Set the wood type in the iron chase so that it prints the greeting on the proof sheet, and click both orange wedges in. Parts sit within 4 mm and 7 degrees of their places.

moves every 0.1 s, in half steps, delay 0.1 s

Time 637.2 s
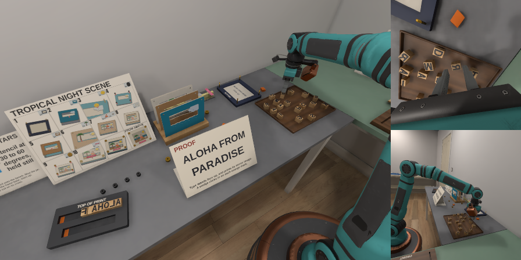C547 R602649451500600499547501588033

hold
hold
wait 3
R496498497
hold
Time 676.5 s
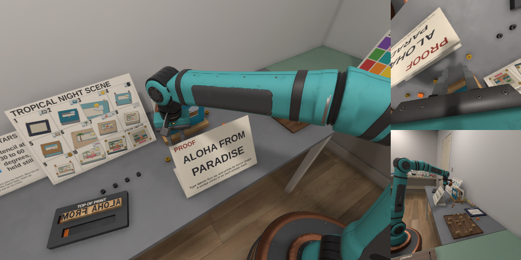C547 R473631359500600499401500484033

R644498573500438498500
R643498572501438498500
R644496571501438498500
R644496570502438501500
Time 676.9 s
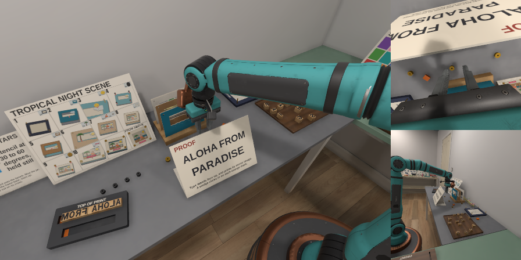C547 R498631372500600499414500448033

R645496568500438500500
R646498568501438498500
R646498566501438499500
R646498566502438499500
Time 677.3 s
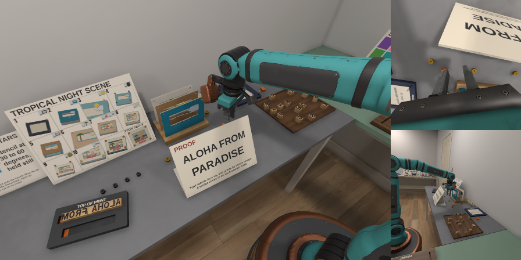C547 R524631384500600499440499420033

R646496565502438499500
R647496565502438499500
R647498563502438499500
R648498562499438498500
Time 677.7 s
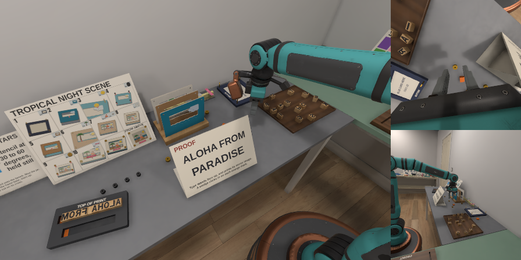C547 R549631395499600500474499403033

R648498561500438498500
R648500562500438498500
R649510561502438498500
R648522562502438498500
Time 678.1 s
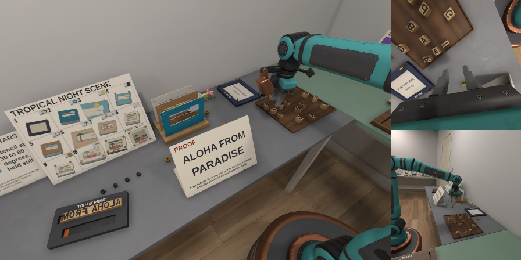C547 R576631406499600499512499401033

R648544561502438498500
R642562558501442498500
R621576549501450498500
R593576537501462498500
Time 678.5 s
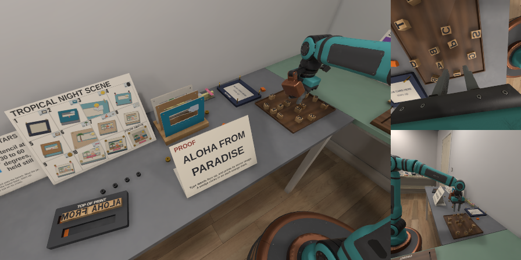C547 R601640417499600499548500412033

R555562521501476498500
R527544511
R506522502
hold
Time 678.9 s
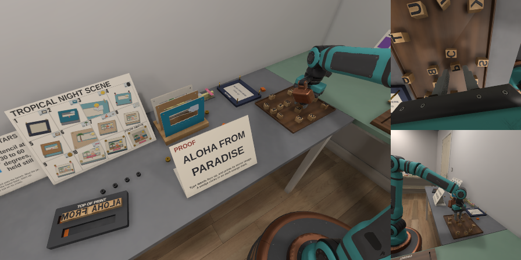C547 R611650421499600499560500420033

R500500497501500498500
hold
hold
hold
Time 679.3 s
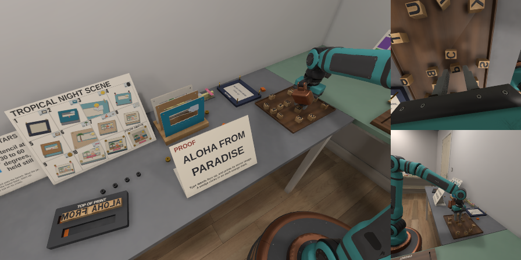C547 R611651421500600500560500420033

hold
R497498498
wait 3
R498510496
R498522496500502500500
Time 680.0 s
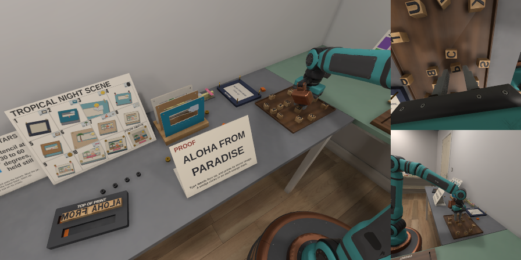C547 R611651421500600500560500420033

R498528496
R498522499
R500512497
R500504497
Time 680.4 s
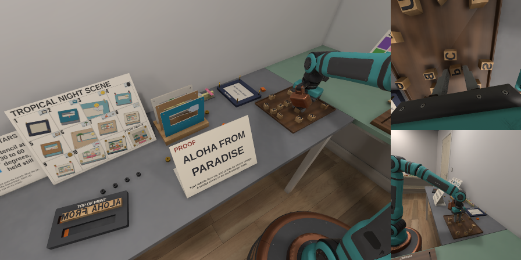C547 R611656421500600500559500419033

hold
R500496497500500500467
hold
hold
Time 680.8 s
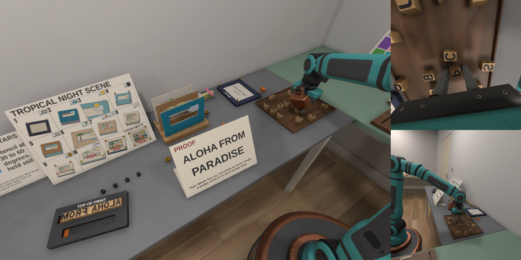C547 R610657421500600500559500419025

hold
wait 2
R494462491500504500500
R485428479500510500500
R464402451502524501500
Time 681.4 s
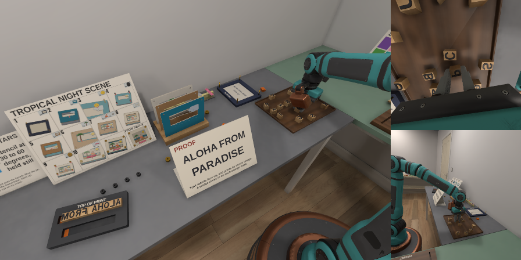C547 R610654420500600499558499419024

R442404423502538501500
R418416395503554502500
R405426379503564502500
R398444371504568502500
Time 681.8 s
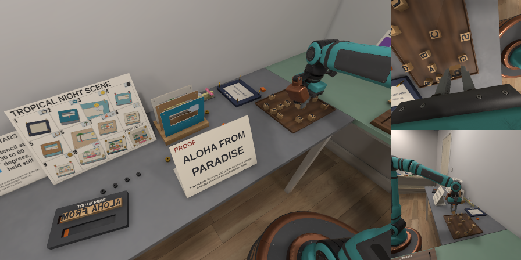C547 R599638406500600501536501407024

R395460369502570501500
R394476371502570500500
R392488375504570500500
R391496377504568502500
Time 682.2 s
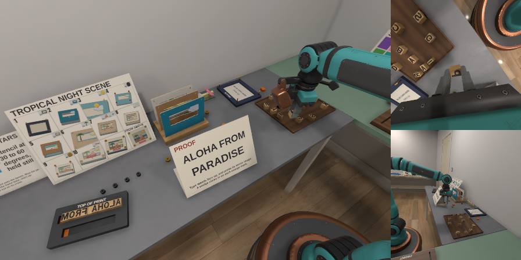C547 R581631384501600503494503400024

R389498380504568502500
R388498386502568502500
R387500391503568501500
R384500397503566501500
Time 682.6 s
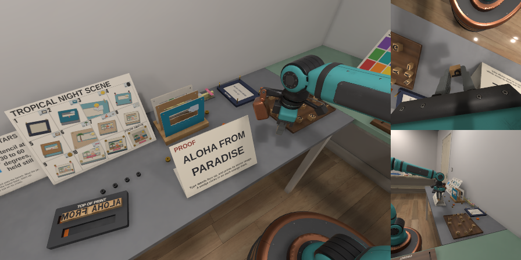C547 R561631363504600505454507412024

R382500400500566500500
R380500405500568500500
R376500408500568500500
R371500410501570499500
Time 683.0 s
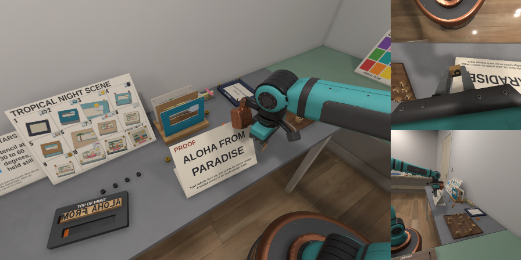C547 R541631346507600505422508438024

R365498413501570498500
R362498419499570497500
R360500425499570497500
R357502428499570497500
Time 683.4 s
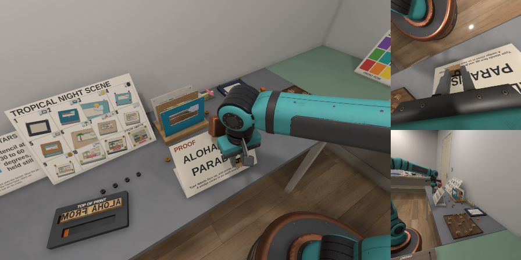C547 R517630331510599503404510476024

R354500433500570498500
R351500437498570498500
R349500443498570498500
R346500447498570498500
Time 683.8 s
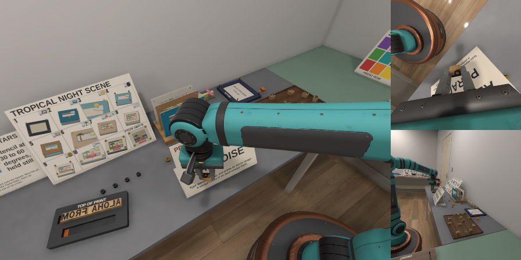C547 R492631320512599498402512518024

R344500451498570499500
R343500452497570497500
R340502458496570497500
R338512460496570498500
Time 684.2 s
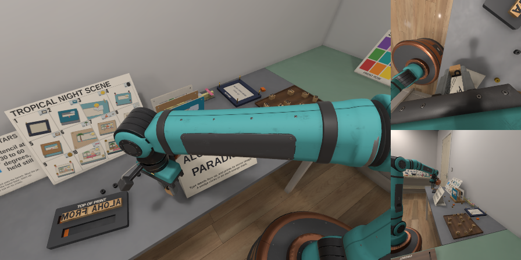C547 R464630311512599492419514557024

R338524462497570500500
R338546466497568500500
R341564467497568500500
R362578473496558499500
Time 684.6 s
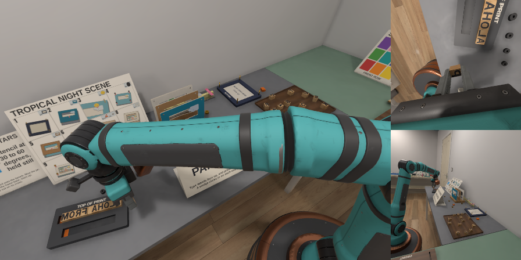C547 R436635304509599487450516585024

R389582478497548501500
R432568487497530501500
R464550494499516502500
R489528501
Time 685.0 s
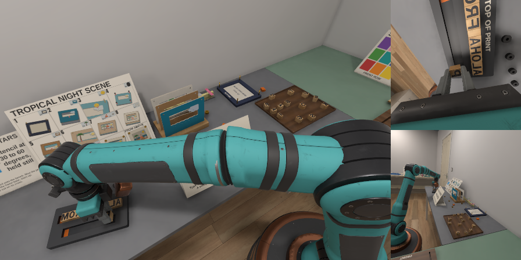C547 R417649300505598483475518595024

hold
R502502500
hold
hold
hold
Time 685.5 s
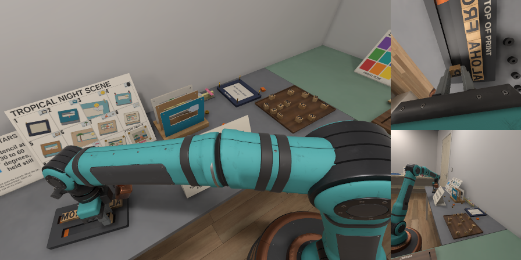C547 R416652300505598483476518595024

hold
R504496501
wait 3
R504502501
R506506501
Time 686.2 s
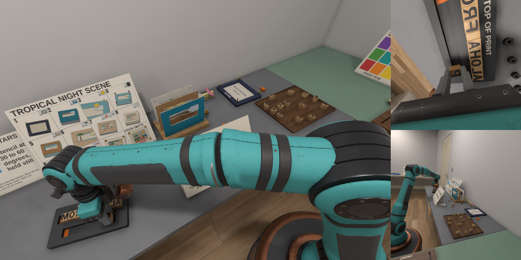C547 R417652301505598483476518595024

R505508505
R504504507502500500500
R505502505508500502500
R506504500517500504500
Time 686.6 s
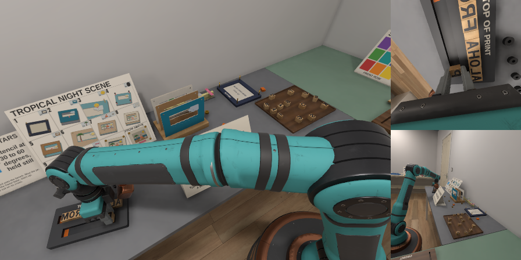C547 R417653301504598483476517595024

R509508498525500506500
R509510496527500509500
R507506496519500507500
hold
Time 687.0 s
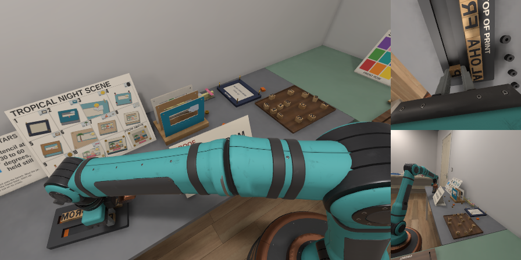C547 R418655301500600497476503597024

hold
hold
R506500500500500498510
R506500500500500498509
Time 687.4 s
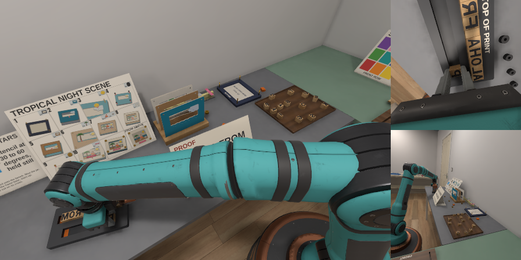C547 R418655301499600500476500597024

hold
R502496499
R506488500500498500500
R519474499499496498500
R531458510499494496500
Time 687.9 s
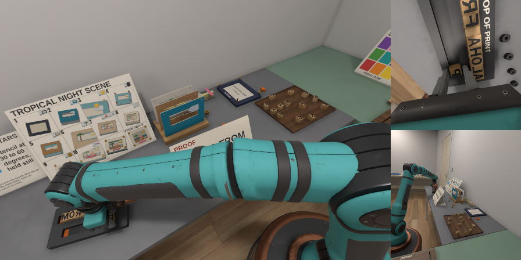C547 R418655301500600500475500597033

R538450529499494496500
R542448557501492496500
R545452582500492494500
R551452601500490494500
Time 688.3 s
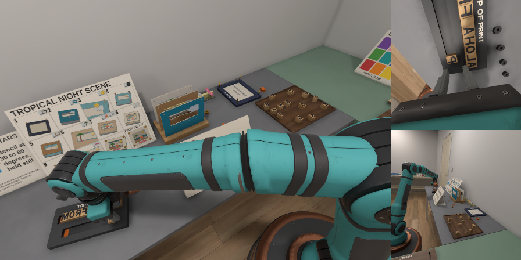C547 R424648305502600500472501596033

R557456615500492494500
R565460624502492494500
R574464625502496494500
R582470623502498494500
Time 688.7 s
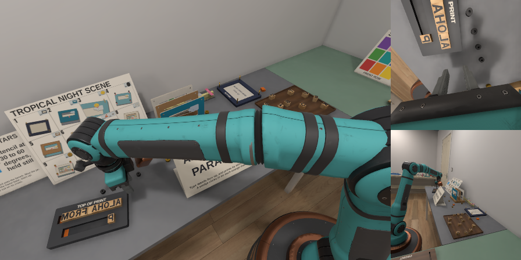C547 R433641325506600499467503594033

R592474620502504494500
R603478614502508494500
R610484608501514496500
R618488601501518498500
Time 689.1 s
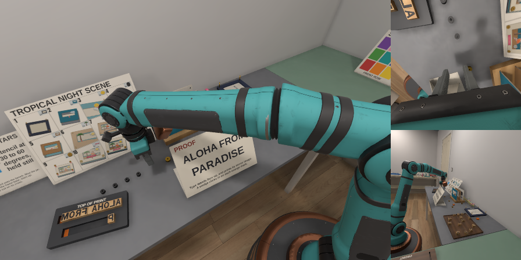C547 R449636346509600500468503595033

R623494595501522498500
R629498588503526499500
R634504585502530499500
R636506581502534500500
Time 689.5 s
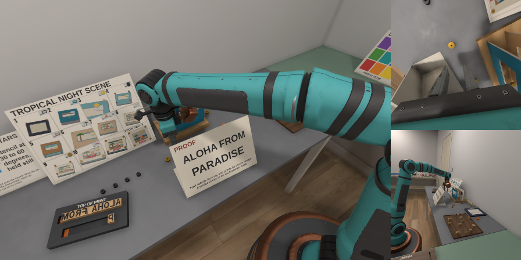C547 R470635364510599498479504598033

R639510581502536500500
R640512579502540502500
R642514575502542502500
R642516574502544502500
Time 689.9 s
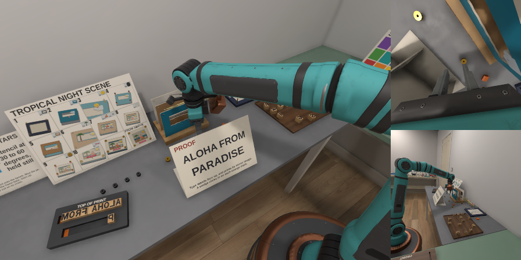C547 R493637378509600497501503600033

R643516572502544502500
R643518573504544502500
R645518571504546501500
R644520571504546501500
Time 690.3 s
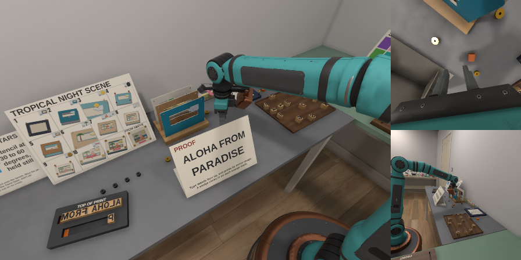C547 R518640391505600496527503596033

R643520571503546501500
R642520571503546501500
R639520569504546500500
R635518567504544500500
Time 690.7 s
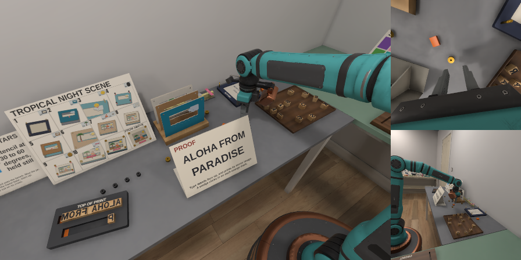C547 R544644404503600495552503585033

R630520565504542499500
R624520562503540500500
R619518559506540500500
R610516554506536500500
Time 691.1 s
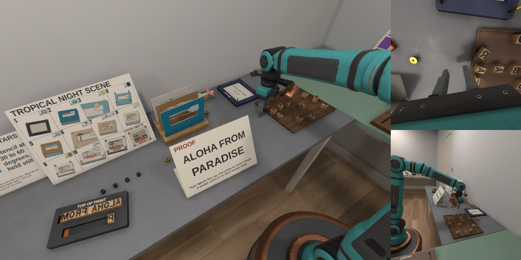C547 R567647416501600497572502569033

R600514549504534498500
R586512542503528500500
R570510536503524499500
R549504523503516499500
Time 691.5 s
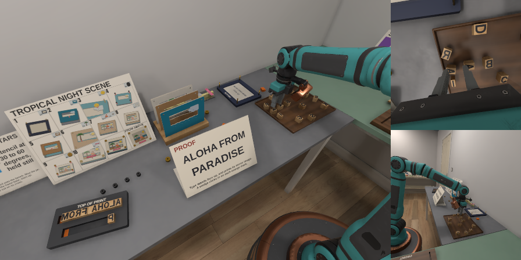C547 R585650425500600499585501552033

R526502510
hold
hold
hold
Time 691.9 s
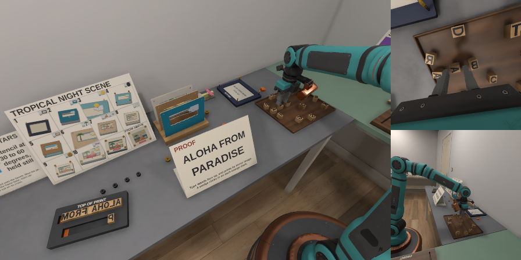C547 R592651428500600500589500546033

hold
hold
R497498496
R496498495
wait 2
